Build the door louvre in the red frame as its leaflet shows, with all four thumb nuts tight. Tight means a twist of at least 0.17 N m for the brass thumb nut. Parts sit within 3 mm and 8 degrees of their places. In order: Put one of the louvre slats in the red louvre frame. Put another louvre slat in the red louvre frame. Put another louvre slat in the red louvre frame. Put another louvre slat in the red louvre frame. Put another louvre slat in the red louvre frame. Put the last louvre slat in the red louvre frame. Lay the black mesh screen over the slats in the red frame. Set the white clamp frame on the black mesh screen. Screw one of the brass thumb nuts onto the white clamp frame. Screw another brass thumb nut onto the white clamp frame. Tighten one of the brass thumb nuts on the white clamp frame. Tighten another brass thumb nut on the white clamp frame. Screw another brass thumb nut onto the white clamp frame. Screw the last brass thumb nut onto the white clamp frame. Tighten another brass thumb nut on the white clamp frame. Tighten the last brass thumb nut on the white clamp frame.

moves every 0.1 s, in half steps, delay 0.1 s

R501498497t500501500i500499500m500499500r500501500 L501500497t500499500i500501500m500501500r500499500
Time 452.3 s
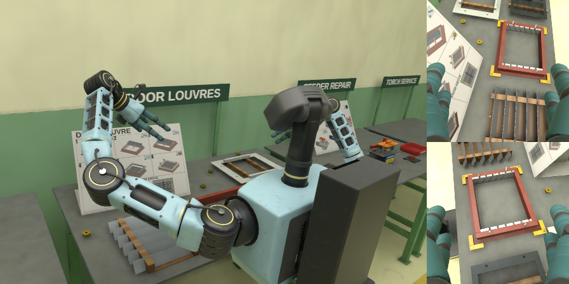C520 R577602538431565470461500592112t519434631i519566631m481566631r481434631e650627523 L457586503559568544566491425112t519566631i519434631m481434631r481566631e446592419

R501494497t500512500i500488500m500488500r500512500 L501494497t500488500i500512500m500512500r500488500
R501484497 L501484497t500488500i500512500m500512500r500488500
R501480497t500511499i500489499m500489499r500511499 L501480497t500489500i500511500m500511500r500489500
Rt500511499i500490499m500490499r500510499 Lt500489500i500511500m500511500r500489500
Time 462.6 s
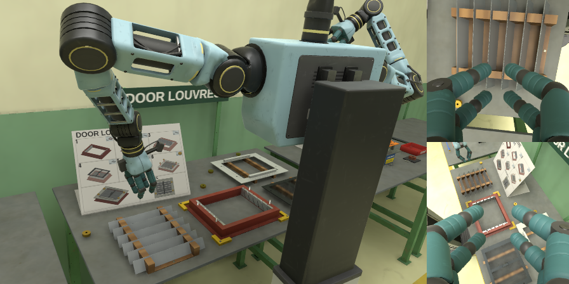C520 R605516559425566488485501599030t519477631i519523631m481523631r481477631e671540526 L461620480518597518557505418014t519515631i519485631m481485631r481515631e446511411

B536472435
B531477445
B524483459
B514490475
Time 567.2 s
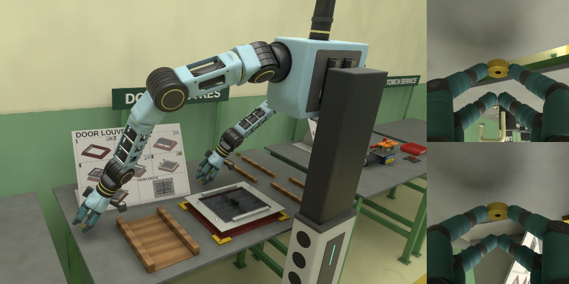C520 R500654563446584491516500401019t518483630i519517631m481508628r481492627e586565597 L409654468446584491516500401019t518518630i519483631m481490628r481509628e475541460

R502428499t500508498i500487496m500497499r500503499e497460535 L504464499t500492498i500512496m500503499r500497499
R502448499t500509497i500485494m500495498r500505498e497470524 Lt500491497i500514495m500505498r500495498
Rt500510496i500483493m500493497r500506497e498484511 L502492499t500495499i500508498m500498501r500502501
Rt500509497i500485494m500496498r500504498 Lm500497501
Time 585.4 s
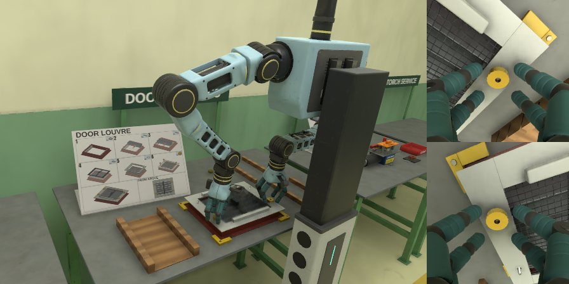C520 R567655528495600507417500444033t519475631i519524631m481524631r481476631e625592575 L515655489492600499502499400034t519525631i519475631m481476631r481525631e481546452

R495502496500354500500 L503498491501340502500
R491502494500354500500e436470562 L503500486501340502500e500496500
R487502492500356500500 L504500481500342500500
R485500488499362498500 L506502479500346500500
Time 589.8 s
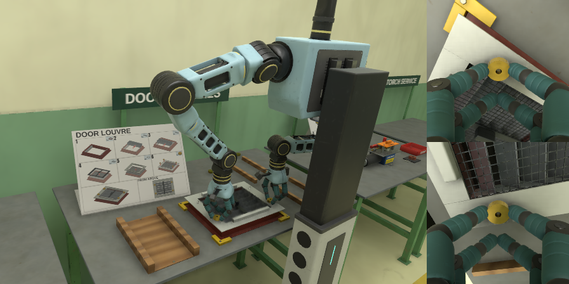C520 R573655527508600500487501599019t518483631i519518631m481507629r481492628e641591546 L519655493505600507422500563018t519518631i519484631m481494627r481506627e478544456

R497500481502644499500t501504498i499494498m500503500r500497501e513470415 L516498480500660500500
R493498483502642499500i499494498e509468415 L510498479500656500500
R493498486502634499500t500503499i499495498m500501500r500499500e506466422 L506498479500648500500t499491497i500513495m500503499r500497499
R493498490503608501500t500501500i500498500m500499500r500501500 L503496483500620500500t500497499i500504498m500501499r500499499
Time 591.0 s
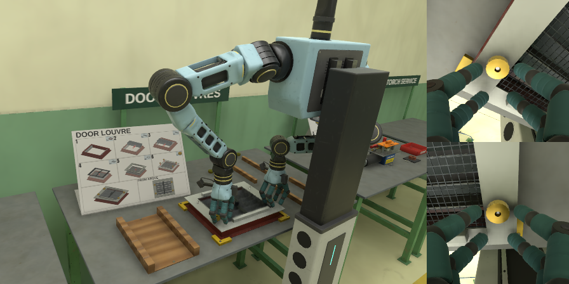C520 R571655522504600493585500553034t519475631i519525631m481522631r481477631e643583527 L521655488508600497535500594033t519525631i519475631m481478630r481522630e476543458

Rr500498500
Rm500501500 L501500502m500498500r500502500
R501500502 Lm500499500r500501500
Rm500501500
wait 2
R500500507500478500500 L496500505498478501500
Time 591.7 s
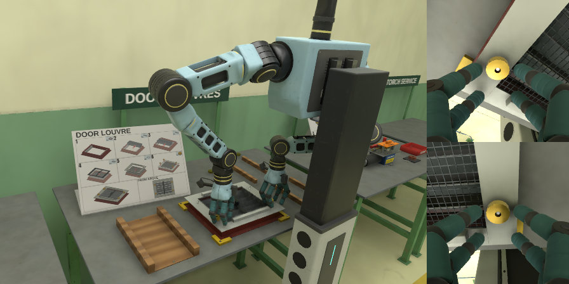C520 R571655522504600493584500554034t519475631i519525631m481524631r481475631e643583527 L521655488508600497535500594034t518525631i519475631m481476631r481524631e476543458

R499498513500450500500 L491498508498450501500
R498498518500414500500 L488498511498412501500
R496498519500384500500e484536570 L486498512500382500500
R498498516500364500500e482536581 L488498511500362500500
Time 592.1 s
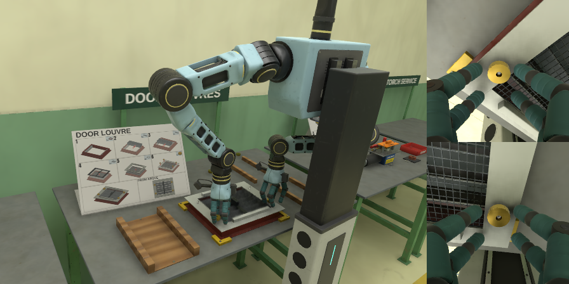C520 R570655525507600496552500586034t519475631i519525631m481524631r481475631e641586533 L519655489509600501489500599034t518525631i519475631m481476631r481524631e477542457

R502500513500356500500e480534585 L491498508500352500500
R502500511499352498500e479528584 L494498506500348500500
R502500511499352498500e478524582 L497500507500346500500
R501500509499352498500e475518581 L496500505500346500500
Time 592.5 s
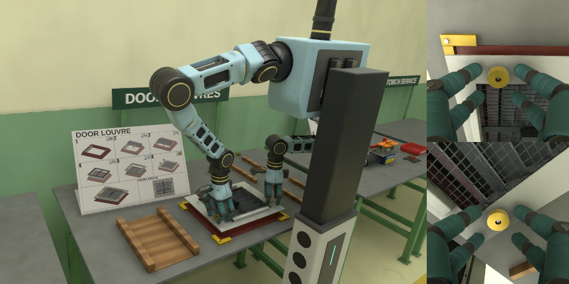C520 R570655527508600503474500597033t519475631i519525631m481524631r481475631e638591546 L517655491505600506420501560034t518525631i519475631m481476631r481524631e478542454

R501500509500352500500e475514581 L495500503500346500500
R498500508500352500500e471510579 L494498502500348500500
R497500507499352498500 L494498502500348500500
R496500505499352498500 L494498499500346500500
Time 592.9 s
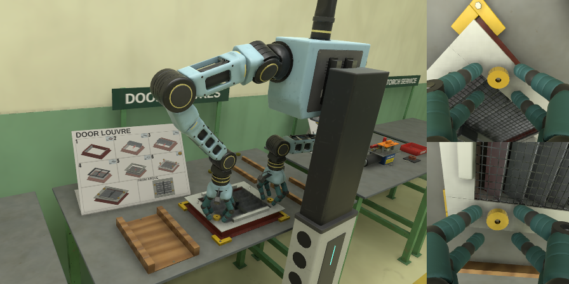C520 R569655528504600508412499548033t519475631i519525631m481524631r481475631e634593559 L516655491499600508402501481034t518525631i519475631m481476631r481524631e479542453

R495500503499352498500 L493500497498346501500
R494500502499352498500 L495500496498346501500
R496502501499350498500e455490578 L497500495498346501500
R494500499499350498500 L498500494501346502500
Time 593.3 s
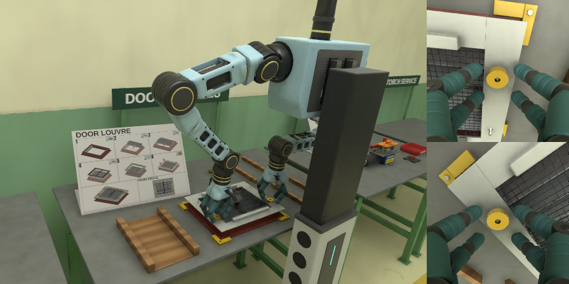C520 R568655528498600509402500480033t519475631i519525631m481524631r481475631e629593570 L515655490494600504440500420034t518525631i519475631m481476631r481524631e480544453

R496500498497352499500 L500500493501348502500
R497500495497352499500 L500500493501348502500
R498500494500352500500 L503498493500348500500
R498500494500352500500 L504498492500346500500
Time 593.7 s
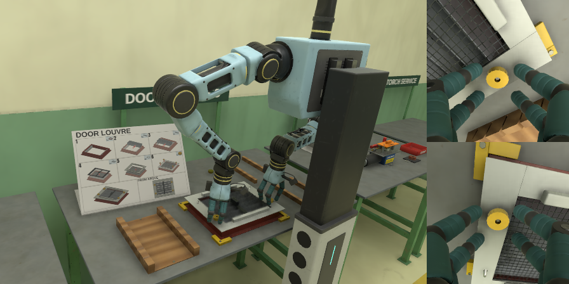C520 R567655527493600505447500415033t519475631i519525631m481524631r481475631e621590581 L515655489492600498518500402034t518525631i519475631m481476631r481524631e481546452

R500500493500352500500e433466559 L506498494500346500500e499502503
R496500491499352498500 L505500489498346501500
R494500487499352498500 L506500487498348501500
R494502484499354498500 L509502482498352501500
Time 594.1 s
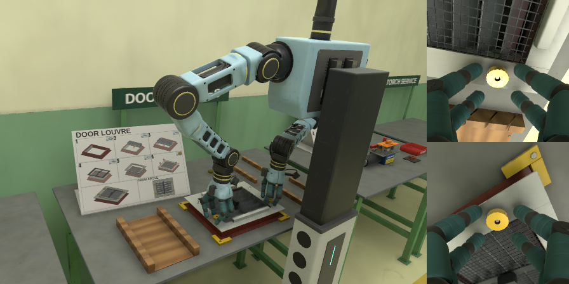C520 R566655525492600497535500406033t519475631i519525631m481524631r481475631e611584590 L515655487497600492590499457034t518525631i519475631m481476631r481524631e481546452

R497500481499362498500t500505500i500494500m500496500r500505500 L512502482500360500500t500495500i500505500m500504500r500496500
R501500483500388500500 L513500487500384500500t500490500
R504500488500418500500t500505500i500494500m500496500r500505500 L512500492500414500500t500496500i500505500m500504500r500496500
R506500494498450501500t500505500i500494500m500496500r500505500 L509498496500450500500t500496500i500505500m500504500r500496500
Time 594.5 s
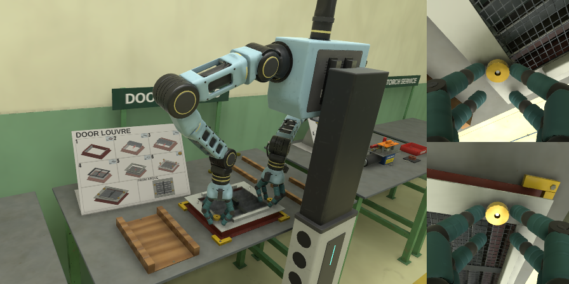C520 R566655523495600494579500439023t519480631i519520631m481521631r481480631e600579592 L517655485502600492599499512023t518519631i519480631m481479631r481521631e481545451

Rt500505500m500496500r500505500 Lt500501500i500505500m500504500r500496500
Rt500500499i500499500m500496500 Li500501500m500504500r500496500
Rt500504499i500494498m500497499r500503499 Lt500496499i500505498m500503499r500497499
R503500501500500500500t500509497i500486495m500490497r500510496 Lt500490497i500513495m500511496r500489496
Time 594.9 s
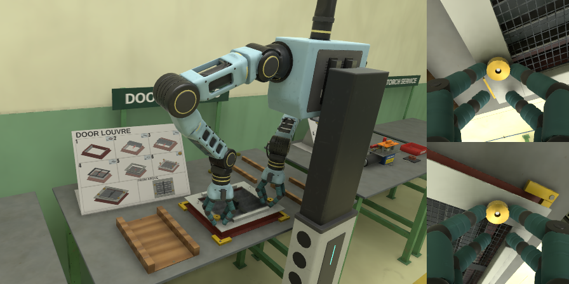C520 R566655523496600493585500448021t519482631i519518631m481516630r481485631e599578593 L517655485503600492597499523021t518519631i519482631m481484630r481516630e481545451

Rt500514495i500479491m500484493r500517492 Lt500485494i500521491m500518492r500482492
R501500502500504500500t500515494i500477490m500484493r500517492 L501500502498502501500t500484494i500523490m500517492r500482492
R499500503500524500500i500478491r500510496 L498498501500522500500i500524490m500512495
R496500505500548500500t500513496i500480492m500494498r500505498 L496498501501548502500i500523490m500508496r500491496
